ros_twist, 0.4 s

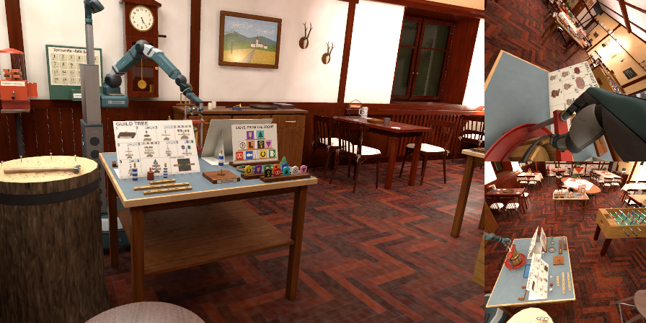R 481 -514 1028, -8 -9 -99, 74 -67 -1, 21, tips 15 21 125, 14 72 125, 7 43 74. Base. Camera -413 -2668 1311, 49 84 -25, 87 -49 5

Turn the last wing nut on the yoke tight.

twist: {linear: {x: 0.047, y: -0.063, z: -0.002}, angular: {x: 0.00, y: 0.01, z: 0.00}}
gripper: {position: 0.020}
thumb: {thumb_x: 0.000, thumb_y: 0.000, thumb_z: 0.000}
index: {index_x: 0.002, index_y: -0.004, index_z: 0.000}
middle: {middle_x: 0.000, middle_y: 0.000, middle_z: 0.000}
cmd_vel: {linear: {x: 0.000, y: 0.000}, angular: {z: 0.000}}
